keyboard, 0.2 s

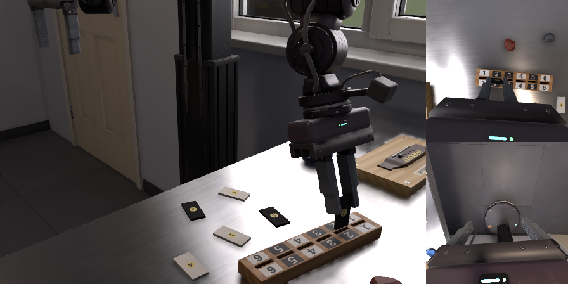R -315 145 875, 0 100 0, -74 0 67, 110. L 175 301 508, 18 94 -29, -85 0 -52, 24. Camera 365, 0 38 92, 100 1 0

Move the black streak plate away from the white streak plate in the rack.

L> f4 x11
